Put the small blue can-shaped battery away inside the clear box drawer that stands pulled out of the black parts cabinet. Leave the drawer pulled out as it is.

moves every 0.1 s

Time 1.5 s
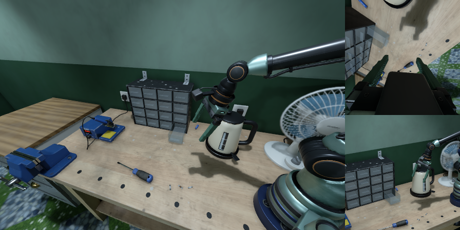C533 R522579334473595518515522404080

R500500500500500500460
R501502507501499499460
R503506518502496498460
R506511531504493496471
R508515542505490494500
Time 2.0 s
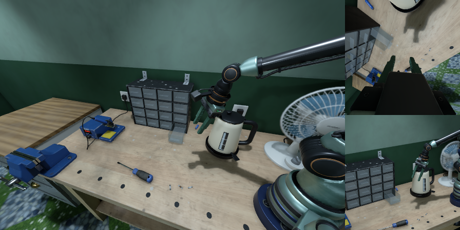C533 R524582343476595519523525406040

R510517549505489493500
R511517552504488493500
R512517551503487492500
R513517551503486492500
R514519550502485493500
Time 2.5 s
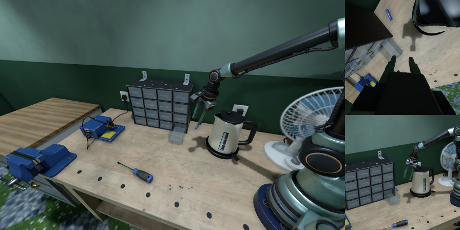C533 R528590365483597520544525414036

R516521550502484493500
R516524547502483493500
R516527544502482494500
R516531542503481494500
R516534539503480495500
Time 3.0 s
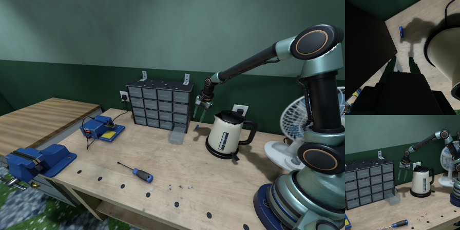C533 R536605391490598518574520436036

R514535535503481495500
R512534530503483496500
R510531525503487497500
R508528522503490498500
R506523518502493499500
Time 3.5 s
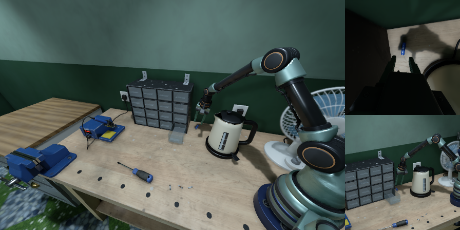C533 R541622404491598520589517457036

R505517513501496499500
R503510508
hold
hold
hold
R500507503500500500488
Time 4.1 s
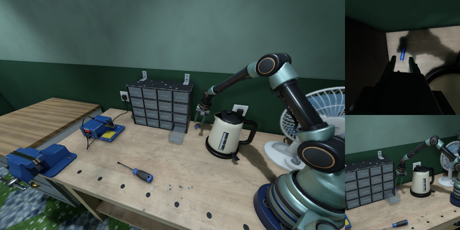C533 R542625407491598520590517459036

R500515506
R500519506
R499518504
R499514502
R499511501
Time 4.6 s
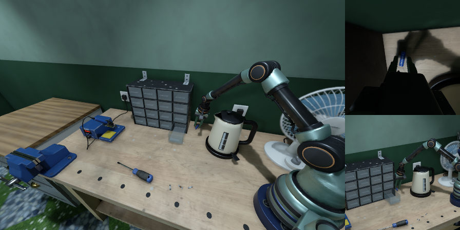C533 R542634409491598520590516459024

R499507501
R500504501
R500502500
hold
R500501500500500500476
hold
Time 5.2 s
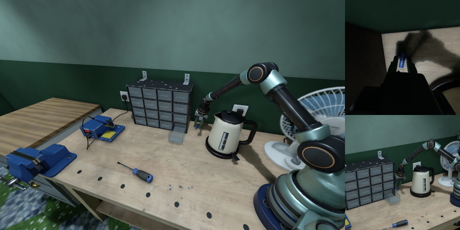C533 R542635409491598520590516459024

hold
hold
hold
hold
R500492497
R499483494500501500500
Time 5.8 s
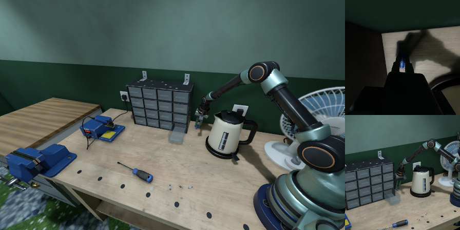C533 R542633409491598520589517459012

R497471488500503501500
R495464482499504501500
R493460478499505502500
R490462475499506502500
R486466471499506502500
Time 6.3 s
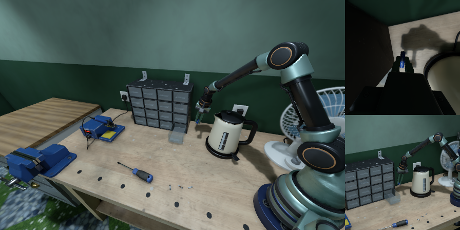C533 R538615398490597520585519451012

R483470469498504502500
R478476467499501502500
R473483467500499502500
R468493469500494502500
R462502473500490501500
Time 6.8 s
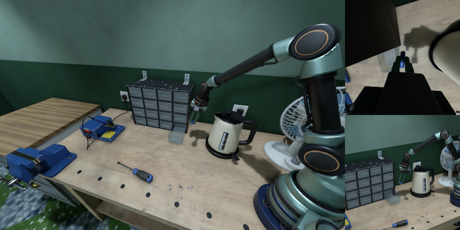C533 R525606382486597520586522454012

R458508480500487499500
R456512487499486498500
R460513493499488498500
R467512499499491498500
R476509503499494498500
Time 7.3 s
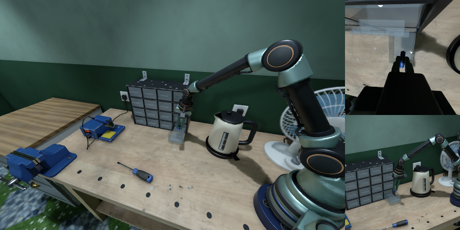C533 R506612378486598515594518471012

R484508504
R492505503500499499500
hold
R499500500500500500500
hold
R500501500
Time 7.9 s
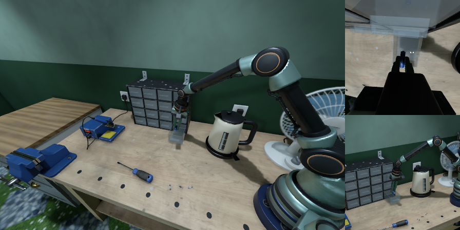C533 R503613379487598514595517473012

R500508503
R500516505
R500525505500501500500
R500530503
R500529501
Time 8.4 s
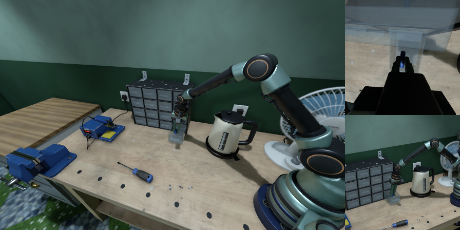C533 R503623381487598513595516472012

R501523501
R501516500
R500512500
R500508500
R500505500
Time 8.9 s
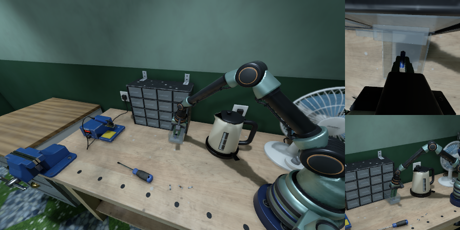C533 R503632381487598514595517472012

hold
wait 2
R500500500500500500515
R500500500500500500510
hold
hold
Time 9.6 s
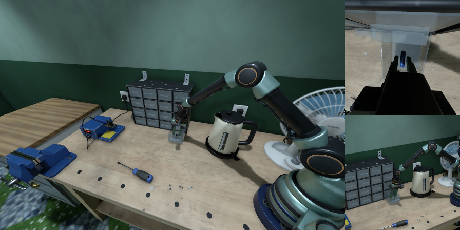C533 R503632381487598514595517472022

R500497500
R500491500
R500481500
R500471499
R500464498501500501500
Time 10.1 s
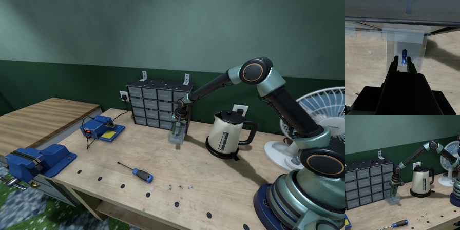C533 R503625381487598514595517472022

R501459495502499502500
R502458490505499505500
R503458485508498508500
R504466482508498508500
R503476482506497506500
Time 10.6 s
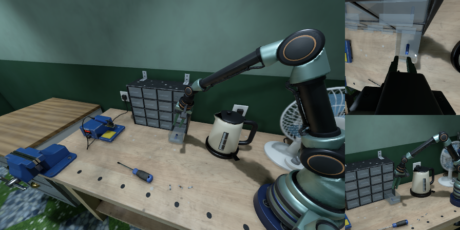C533 R504604375476594523593529477022

R502487487504498504500
R501494494
R500499498
hold
hold
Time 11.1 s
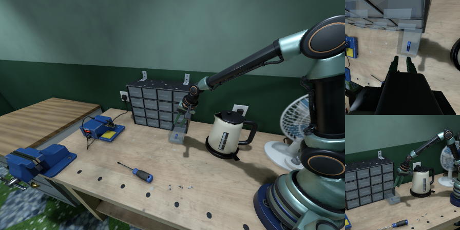C533 R505601372473593526592533480022

hold
hold
hold
hold
hold
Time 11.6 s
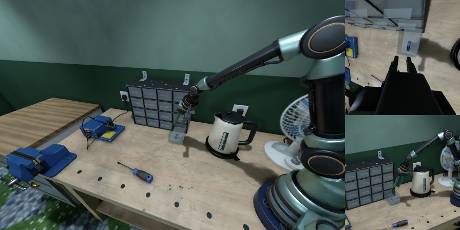C533 R505601372473593526592533480022

done
